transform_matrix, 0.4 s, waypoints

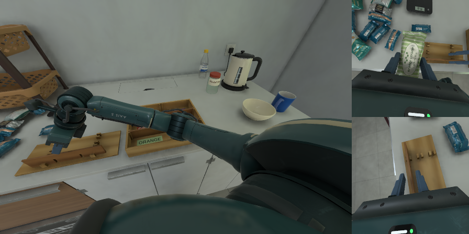R 496 184 1010, 17 62 -77, 96 -27 0, 28. L 528 398 1121, 54 -24 -81, -42 -91 0, 52. Base. Head -30 42. Camera 102 -41 1348, 64 -37 -67, -50 -87 0
right matrix: 0.207 0.964 0.168 0.496 0.740 -0.267 0.617 0.184 0.640 -0.004 -0.769 1.010; gripper: 0.028
left matrix: 0.733 -0.416 0.537 0.528 -0.337 -0.909 -0.245 0.398 0.590 -0.002 -0.807 1.121; gripper: 0.052
base: 0.000 0.000 0.000
head: -0.524 0.733

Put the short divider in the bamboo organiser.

right matrix: 0.207 0.963 0.170 0.496 0.737 -0.268 0.621 0.196 0.644 -0.003 -0.765 1.010
left matrix: 0.733 -0.417 0.538 0.528 -0.337 -0.909 -0.245 0.398 0.591 -0.002 -0.807 1.122; gripper: 0.051
